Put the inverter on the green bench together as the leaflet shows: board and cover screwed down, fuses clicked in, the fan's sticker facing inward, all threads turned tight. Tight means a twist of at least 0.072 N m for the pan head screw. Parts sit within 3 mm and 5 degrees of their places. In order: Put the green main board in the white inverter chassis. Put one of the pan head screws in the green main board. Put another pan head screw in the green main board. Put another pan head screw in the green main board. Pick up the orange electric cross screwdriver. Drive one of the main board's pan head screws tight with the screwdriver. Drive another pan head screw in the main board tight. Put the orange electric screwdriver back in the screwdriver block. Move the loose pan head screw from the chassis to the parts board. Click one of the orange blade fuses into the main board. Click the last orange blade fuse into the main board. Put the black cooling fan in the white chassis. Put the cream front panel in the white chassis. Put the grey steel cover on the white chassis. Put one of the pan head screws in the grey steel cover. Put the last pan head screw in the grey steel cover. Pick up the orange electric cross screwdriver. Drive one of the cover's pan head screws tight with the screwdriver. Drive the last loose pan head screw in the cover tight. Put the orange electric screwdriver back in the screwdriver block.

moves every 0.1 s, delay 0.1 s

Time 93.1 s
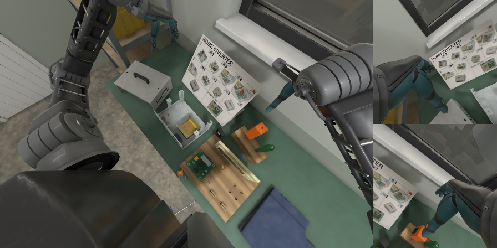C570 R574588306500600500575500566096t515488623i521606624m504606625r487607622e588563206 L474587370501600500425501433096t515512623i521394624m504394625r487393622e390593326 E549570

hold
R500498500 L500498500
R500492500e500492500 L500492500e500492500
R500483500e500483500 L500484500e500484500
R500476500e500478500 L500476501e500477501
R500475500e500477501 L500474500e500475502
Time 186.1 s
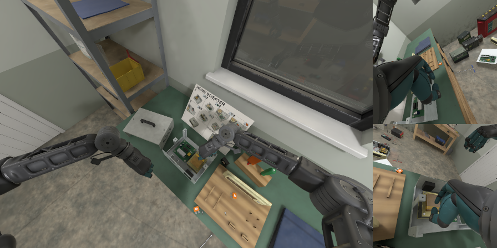C559 R530668296508600502406508466004t518533607i518561608m507543574r490540566e604595243 L454643276500600500416500555006t518468606i518438608m507456574r490460566e360582249 E511559

B507497421
B508497419
B508497417
B509498415
B509499414
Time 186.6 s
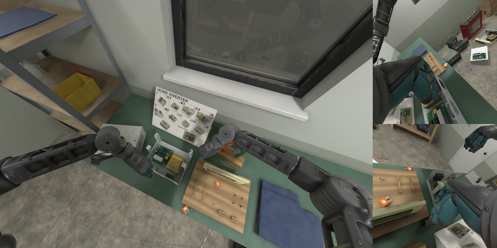C558 R532669301508600502407508465004t518533607i518561608m507543574r490540566e607596248 L456645281500600500416500554006t518468606i518438608m507456574r490460566e362584253 E511559

B509499413
B510499413
B510500413
B510501413
B509501414
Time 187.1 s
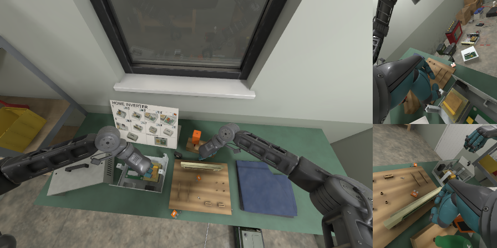C559 R531670301508600502406508466004t518533607i518561608m507543574r490540566e605597247 L455645280500600500416500555006t518468606i518438608m507456574r490460566e361584252 E511559

B509502415
B508503417
B508503419
B508503421
B507503424
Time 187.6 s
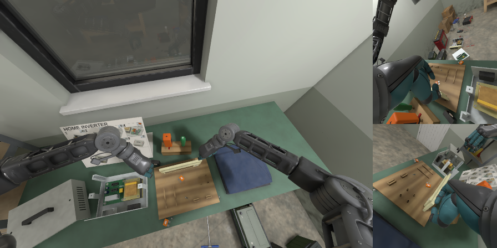C559 R530671294508600502407508465004t518533607i518561608m507543574r490540566e605598241 L454646273500600500416500554006t518468606i518438608m507456574r490460566e361585245 E511559

B506503427
B505504430
B505504434
B504503439
B503503443
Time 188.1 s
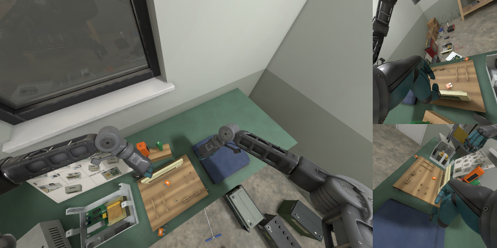C559 R533669296508600502407508465004t518533607i518561608m507543574r490540566e608595243 L458644275500600500416500554006t518468606i518438608m507456574r490460566e364583247 E511559

B503503448
B503503453
B502503458
B502502463
B502501468
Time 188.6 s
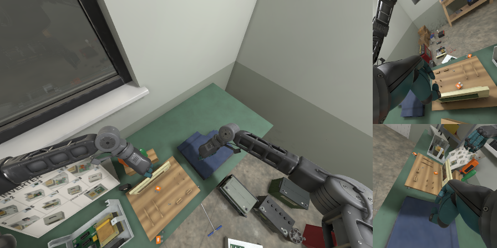C559 R532671297508600502406508466004t518533607i518561608m507543574r490540566e606598244 L456646277500600500416500555006t518468606i518438608m507456574r490460566e362586248 E511559

B501501474
B500501480
B500501486
B501501492
hold
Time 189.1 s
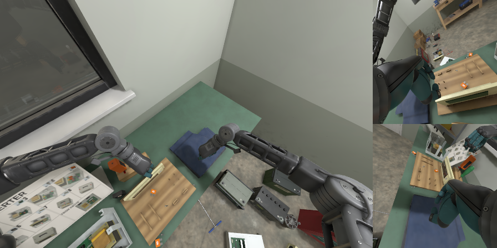C559 R530668304508600502407508464004t518533607i518561608m507543574r490540566e605595252 L454643282500600500415500553006t518468606i518438608m507456574r490460566e361582252 E511559

hold
hold
hold
hold
hold
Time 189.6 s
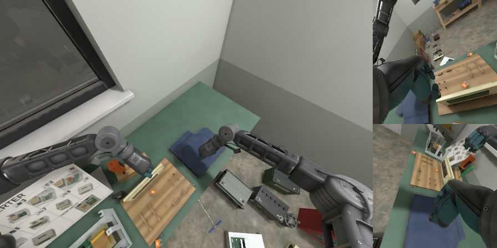C558 R531665306508600502408508462004t518533607i518561608m507543574r490540566e608592256 L456641283500600500414500551006t518468606i518438608m507456574r490460566e363580251 E511559

L503509493500502500500t500503500i499496500
L506520486500504500500t499506500i498494500
L510531479500506500500i499495500
L512538475500507500500
L513541472500507499500
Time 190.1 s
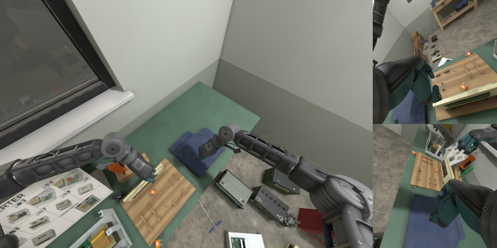C558 R531665306508600502408508462004t518533607i518561608m507543574r490540566e608592256 L459648278499600500417500556013t517473606i517433608m507456574r490460566e365584252 E511559

L514541472500507499500
L513541472500508500500
L513541472501508500500
L513541472500507500500
L513540472500507500500
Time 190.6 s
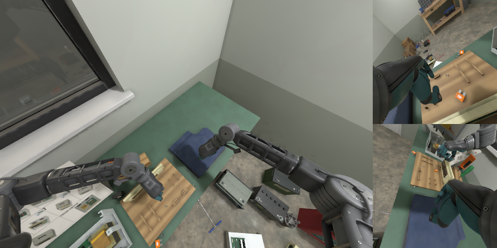C558 R531665307508600502408508462004t518533607i518561608m507543574r490540566e608592256 L466671263500600500425500567014t517474606i517432608m507456574r490460566e370598252 E511559

L513540473500508500500
L513540473500508500500
L511534477501506499500
L508524483501504499500
L503513491500503500500
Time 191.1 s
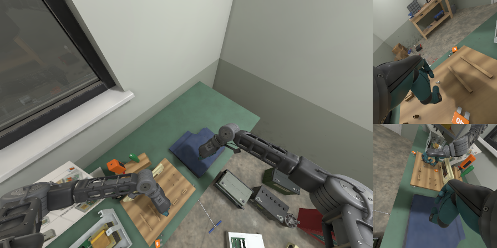C558 R531665306508600502408508462004t518533607i518561608m507543574r490540566e608592256 L473692249500600500435500576014t517474606i517432608m507456574r490460566e379612250 E511559

hold
hold
hold
hold
hold
L501501500500501500500t500498499i500502499
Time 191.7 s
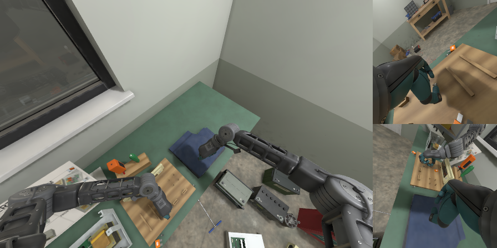C558 R531665306508600502408508462004t518533607i518561608m507543574r490540566e608592256 L474695247500600500437500578014t517474606i517432608m507456574r490460566e381615250 E511559

L503502500500504500500t501491497i501509496m500500498r500500498
L505503501500507500500t501497499i501503499m499500500r500499500
L505503502500507500500t501490497i501509497m500500498r500500498
L505503501500507500500t500502501i500500501m500500501r500500501
L503503500500506500500t500502502i500499502
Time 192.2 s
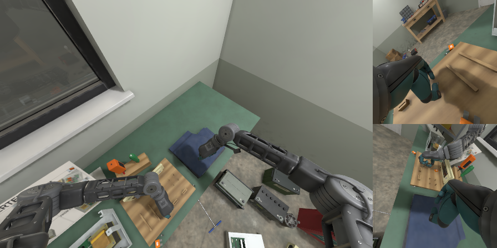C558 R531665307508600502408508462004t518533607i518561608m507543574r490540566e608592256 L475697247500600500444500583002t518466604i518440605m506456572r490460565e384617252 E511559

L503504501500504500500i499496503m500500502
L501505501500502500500
L501505500500501500500
L500505499
L500505499
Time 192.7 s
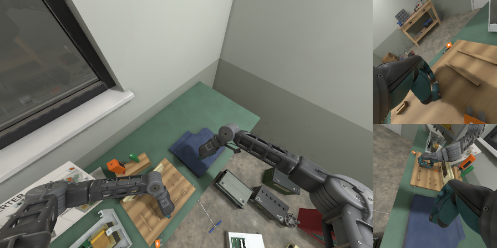C558 R531665306508600502408508462004t518533607i518561608m507543574r490540566e608592256 L477699248500600500449500586008t518469606i518437608m506456574r490460566e386619253 E511559

L500505500
L500504500
L500500500
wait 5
Lt500495500i501504500
hold
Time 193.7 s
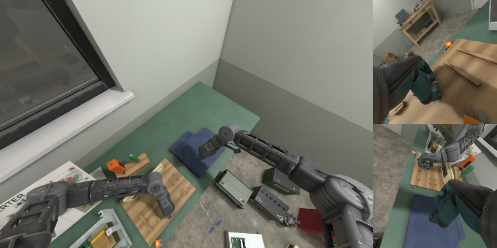C558 R531665306508600502408508462004t518533607i518561608m507543574r490540566e608592256 L477700247500600500449500586008t518470606i518437608m506456574r490460566e387619253 E511559

Li501505500
Lt500498500i500505500
hold
Lt500499500i500504500
Lt500498500i501504500
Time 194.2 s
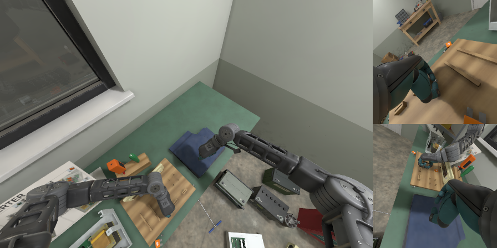C558 R531665306508600502408508462004t518533607i518561608m507543574r490540566e608592256 L477700247500600500449500586000t518464606i519444607m506456574r490460566e387619253 E511559

Lt500497500i501504500
Lt500497500i500503500
Lt500501500i499500500
L500501501t500499499i500502499m500500499
Lt501497498i501503498m500500497r500500497
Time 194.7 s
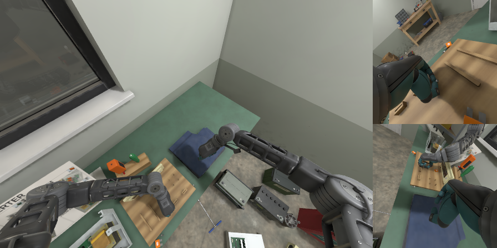C558 R531665306508600502408508462004t518533607i518561608m507543574r490540566e608592256 L477700247500600500449500586000t518462607i519447608m506456574r490460566e387619253 E511559

hold
Lt500496498m500500497r500500497
Li500503499m500500497r500500497
Lm500500497
Lm500500497r500500497
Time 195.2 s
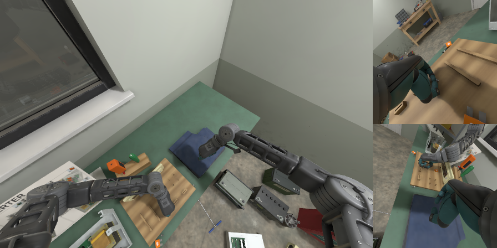C558 R531665306508600502408508462004t518533607i518561608m507543574r490540566e608592256 L477700248500600500449500586000t518462606i519448607m507456570r490460562e387619253 E511559

L500500500m500500497r500499497
L500497500
L500493500m500500497
L500489500i501504498m500499498r500499499
L500487500
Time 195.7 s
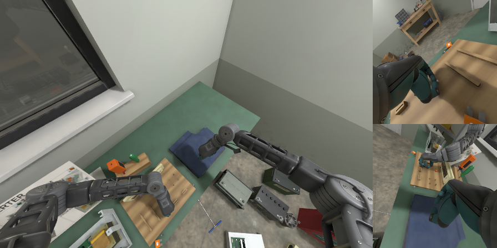C558 R531665306508600502408508462004t518533607i518561608m507543574r490540566e608592256 L477699248500600500449500586000t517462606i519448608m507456566r490459558e386619253 E511559

L500487500
L500489500
L500493500
hold
hold
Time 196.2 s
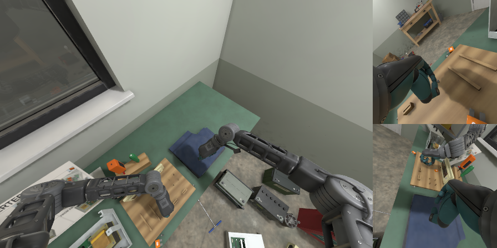C558 R531665306508600502408508462004t518533607i518561608m507543574r490540566e608592256 L477693248500600500449500586000t518462606i519448608m507455565r490458557e385617253 E511559

L500500500
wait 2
B500500501
B499499506
B497496514
B496493524
B494490534
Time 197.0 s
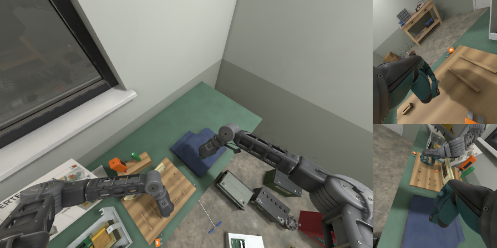C559 R528668304508600502408508463004t518533607i518561608m507543574r490540566e605595252 L473695245500600500450500586000t518462606i520448608m507455565r490458557e382620253 E511559

B492488543
B490486551
B488485559
B485483565
B483482571
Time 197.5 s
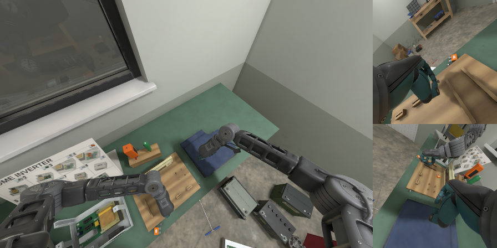C559 R527666297508600502408508461004t518533607i518561608m507543574r490540566e605593246 L473693238500600500448500585000t518462606i520448608m507455565r490458557e382617246 E511559

B481481576
B479481579
B477482581
B476483582
B475485583
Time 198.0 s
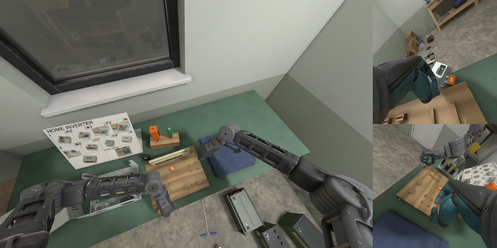C558 R525669302508600502409508459004t518533607i518561608m507543574r490540566e604596252 L472697241500600500446500584000t518462606i520448608m507455565r490458557e381621249 E511559

B474487581
B475488579
B476490575
B477493570
B478495564
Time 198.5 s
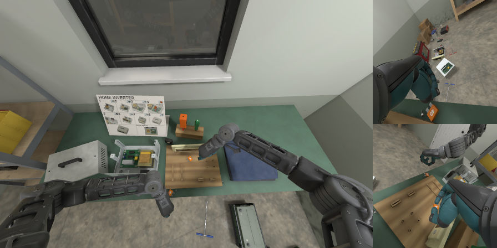C559 R525669304508600502409508460004t518533607i518561608m507543574r490540566e604596253 L472696243500600500447500585000t518462606i520448608m507455565r490458557e381620252 E511559

B481496558
B484498550
B487499541
B490499532
B493499523
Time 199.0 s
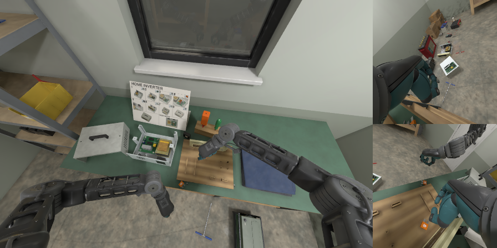C559 R527670302508600502408508461004t518533607i518561608m507543574r490540566e605597252 L473697243500600500448500585000t518462606i520448608m507455565r490458557e382621250 E511559

B496500514
hold
hold
hold
hold
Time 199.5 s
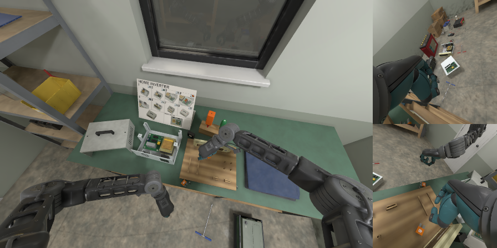C559 R528671298508600502408508462004t518533607i518561608m507543574r490540566e605598248 L473699240500600500449500586000t518462606i520448608m507455565r490458557e382623245 E511559

hold
hold
hold
Rt500496500i500504500 L505498503498497499500
L511496506496493497500
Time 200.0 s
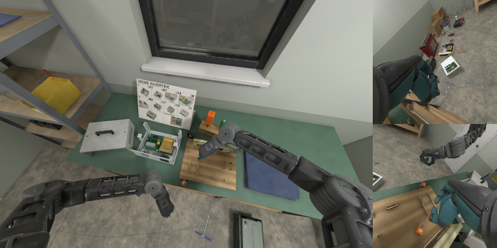C559 R528671298508600502408508462004t518533607i518561608m507543574r490540566e605598248 L474699240500600500449500586000t518462606i520448608m507455565r490458557e382623245 E511559

L517493509494489496500t501497499i501504497
L521492510492486495500
L523491511491485494500
L523491511491484494500
L522491511492484494500
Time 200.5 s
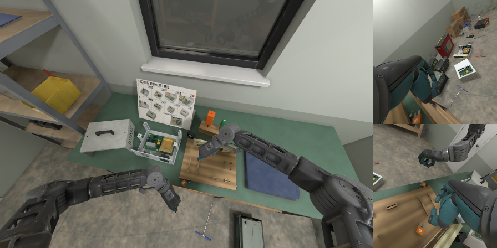C559 R528671298508600502408508462010t518530607i518565608m507543574r490540566e605598248 L484695244510599488431516571000t518462606i520448607m507455565r490458557e384625245 E511559

L522492512492485494500
L523492511491485494500
L523492511491485493500
L522491511492485494500
L522492511492485494500
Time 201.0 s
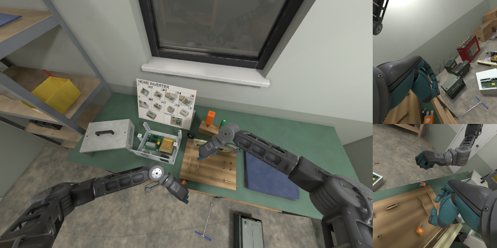C559 R528671298508600502408508462010t518529607i518565608m507543574r490540566e605598248 L497690250527594478417534545000t518462606i520448607m507455565r490458557e386628243 E511559

L523492511492484494500
L523491511492484494500
L522491510492485494500
L522492510492485494500
L523492510491485494500
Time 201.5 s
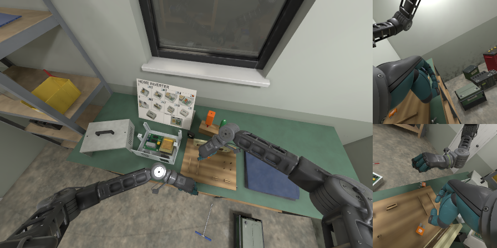C559 R528671298508600502408508462010t518529607i518565608m507543574r490540566e605598248 L509685256543586474413548515000t518462606i520448607m507455565r490458557e390633239 E511559

L523492511491485494500
L523492511492484494500
L522491510492484494500
L522492509492485494500e510509491
L523492510492485494500e512509491
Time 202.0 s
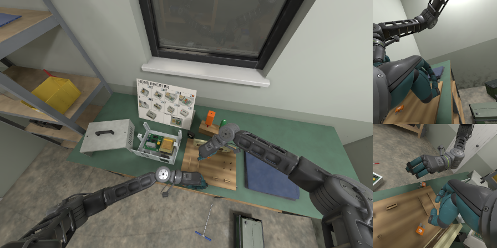C559 R528671298508600502408508462010t518529607i518565608m507543574r490540566e605598248 L522680262560576475420557482000t518462606i520448607m507455565r490458557e395638234 E511559

L523491510492484494500e513509490
L523491510492484494500e514509490
L523492509492485494500e515509491
R500498500 L523492509492485494500e516509492
R500487500 L523491509492484494500e515506499
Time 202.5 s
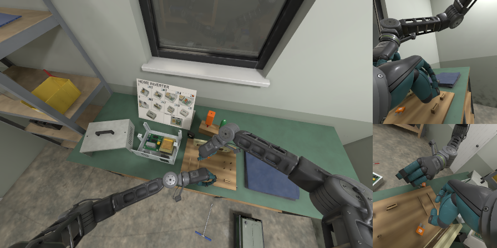C559 R528671298508600502408508462010t518529607i518565608m507543574r490540566e605598248 L535676268573566483436560453000t518462606i520448607m507455565r490458557e403643229 E511559

R501475500 L524491509491484494500e512501515
R504469500500502500500 L524491510492485493500e511495532
R507470499500505500500 L523492510492485494500
R506480498500511501500 L522494509491485495500
R505491497500516501500 L523493507491485495500
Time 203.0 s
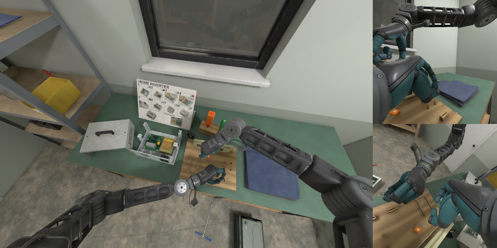C559 R530658298508600502406508467010t518529607i518565608m507543574r490540566e609593247 L547671274583555497460557428000t518462606i520448607m507455565r490458557e410643238 E511559

R504498497500519501500 L521495509492484494500
R504499499501519501500 L518499512492484494500
R504499498501519501500 L515504513492485494500
R505499498500518501500e512494488 L511509515491485494500
R505499498500518501500 L508514517491484494500
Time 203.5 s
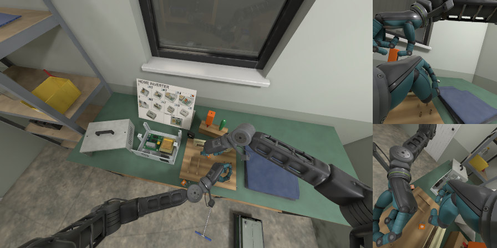C559 R532657297506600500400506501010t518529607i518565608m507543574r490540566e616592240 L557670280588546513488547413000t518462606i520448607m507455565r490458557e424649231 E511559

R505499499501519501500 L505518517492485495500
R506500498501519501500 L504516514494488496500
R506500498501518501500 L502512510495491497500
R506500498501518501500 L501506506497494498500
R506500497501519501500
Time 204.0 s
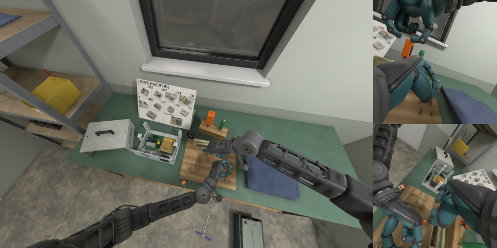C559 R535656296505600500406504534010t518529607i518565608m507543574r490540566e622590233 L559677288587541527512536407000t518462606i520448607m507455565r490458557e436650225 E511559

R506500497500519501500
R506500498500518501500 L500500500
R506500499501518501500
R506501498501519500500e505499491
R506501497500519500500
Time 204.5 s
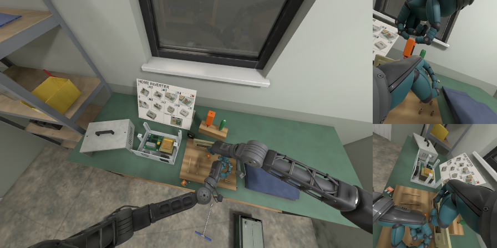C559 R538657295503600499423502564010t518529607i518565608m507543574r490540566e626590226 L559678288587541528513536408000t518462606i520448607m507455565r490458557e437650225 E511559

R506500498500519501500
R506501497501519501500
R506501497501519501500
R506501498501519501500
R506501498501518501500
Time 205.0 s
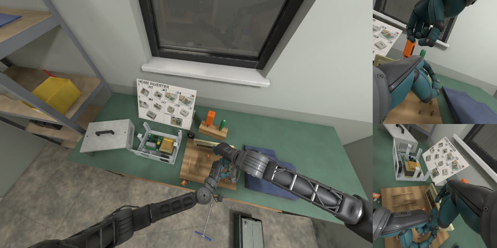C559 R542657293501600500450501587010t518529607i518565608m507543574r490540566e627592222 L559678288587541528513536408000t518462606i520448607m507455565r490458557e437650225 E511559

R506501498500518501500
R506501498499518502500
R506501498499518504500
R507502498498518506500
R507502497498517506500e502501495
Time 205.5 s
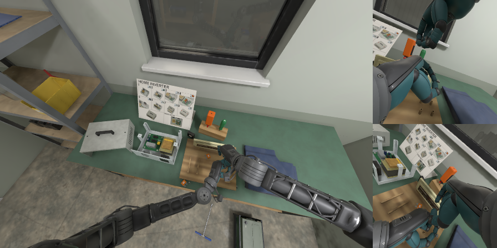C559 R545658292495600499481500598010t518529607i518565608m507543574r490540566e627596219 L559678288587541528513536408000t518462606i520448607m507455565r490458557e437650225 E511559

R507502497498517506500
R507501498498517506500
R507502498497517507500
R507502498498517507500
R507502498498517506500
